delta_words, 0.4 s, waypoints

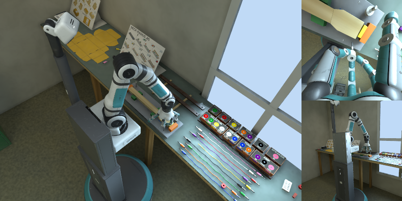R 139 1319 865, 0 100 0, 26 0 -97, 20, tips 0 -19 146, 105 -34 136, 11 14 146, -10 15 146, -99 -32 140. Base. Camera 1446, 3 78 62, 100 -3 0

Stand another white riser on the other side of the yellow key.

R right 1 down 8 tipaway 0 close 15t500504498i499500500m499498499r502497498l499500500 B500500500
